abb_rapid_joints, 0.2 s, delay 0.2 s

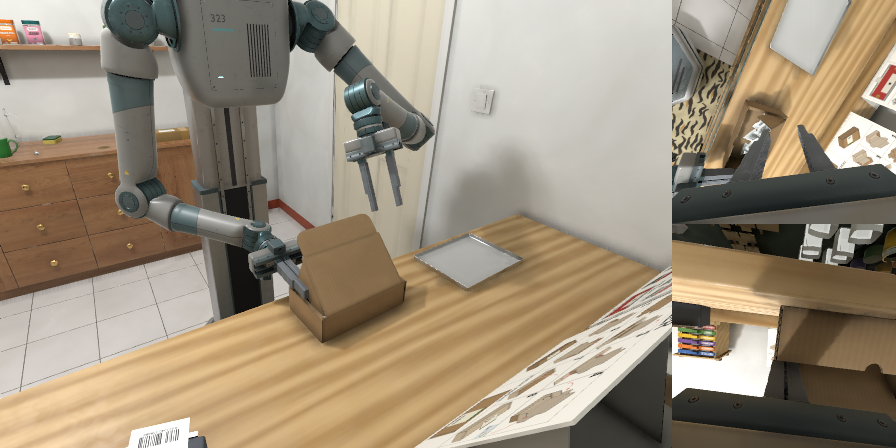R joints -5 11 -45 93 -89 -44 100, 540 -61 83, 100 2 -5, -2 100 2, 2. L joints 35 37 -53 134 29 -105 10, 505 177 222, 47 -2 -88, 73 58 38, 50. Torso joints 904. Base. Camera 1107 -373 567, -74 50 -45, 55 83 2
T_ROB_R: MoveAbsJ [-4.7,10.9,-44.7,92.7,-88.9,-43.6,99.6], vmax, fine, tool0;
T_ROB_R: g_MoveTo 2.0;
T_ROB_L: MoveAbsJ [34.8,36.8,-52.5,134.4,29.0,-104.9,10.4], vmax, fine, tool0;
T_ROB_L: g_MoveTo 50.1;
Set_torso [904.0];
Set_base [0.0,0.0,0.0];

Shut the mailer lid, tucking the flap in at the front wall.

T_ROB_R: MoveAbsJ [-4.8,10.9,-44.6,92.9,-88.7,-43.6,99.5], vmax, fine, tool0;
T_ROB_R: g_MoveTo 0.0;
T_ROB_L: MoveAbsJ [55.7,26.3,-75.7,127.9,34.3,-107.1,2.5], vmax, fine, tool0;
